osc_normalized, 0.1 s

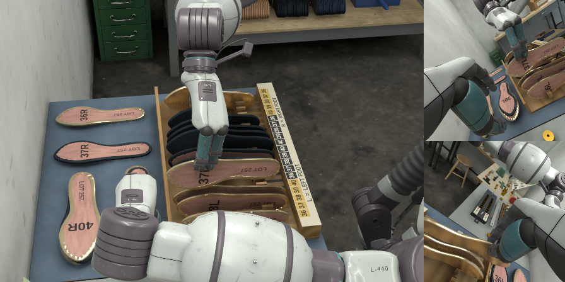R 610 187 181, 13 9 -99, -1 100 9, 2, tips 21 45 154, 30 67 156, 5 69 155. L 738 332 172, -1 -34 -94, -1 94 -34, 66, tips 21 -14 153, 29 -101 155, 5 -101 155. Base. Camera 712 1062 993, -10 -75 -66, -99 12 1

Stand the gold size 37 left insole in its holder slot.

[-0.014, 0.022, 0.004, 0.000, 0.000, 0.000, 1.00, 0.000, 0.000, 0.000, 0.000, 0.000, 0.000, 0.000, 0.000, 0.000, 0.000, 0.000, 0.000, 0.000, 0.000, 0.000, -0.12, 0.000, 0.000, 0.000, 0.000, 0.000, 0.000, 0.000, 0.000, 0.000, 0.000, 0.000, 0.000]
